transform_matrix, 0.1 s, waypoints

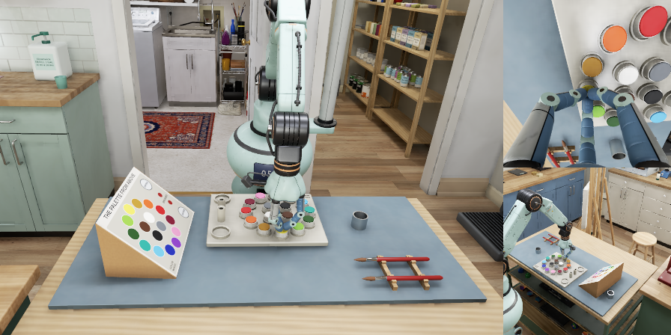R 488 -35 61, 1 0 -100, -78 63 -1, 2, tips 0 -9 145, 8 5 145, -7 5 145. Base. Camera 1213 -171 591, -89 7 -45, 6 100 3
matrix: -0.628 -0.778 0.011 0.488 -0.778 0.628 -0.004 -0.035 -0.003 -0.011 -1.000 0.061; gripper: 0.002; thumb: 0.000 -0.009 0.145; index: 0.008 0.005 0.145; middle: -0.007 0.005 0.145
base: 0.000 0.000 0.000

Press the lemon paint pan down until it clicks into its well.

matrix: -0.632 -0.775 0.009 0.484 -0.775 0.632 0.000 -0.024 -0.006 -0.007 -1.000 0.066; gripper: 0.000; thumb: 0.000 -0.001 0.141; index: -0.003 -0.001 0.139; middle: 0.004 -0.002 0.139
base: 0.001 0.000 0.000
